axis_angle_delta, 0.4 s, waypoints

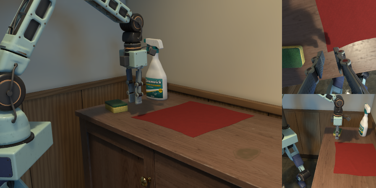R 343 404 76, 0 1 -100, 73 -68 -1, 28. Camera 568 -978 429, -14 96 -24, 99 13 -5

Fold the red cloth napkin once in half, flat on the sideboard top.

position: -0.5 -0.3 -5.6
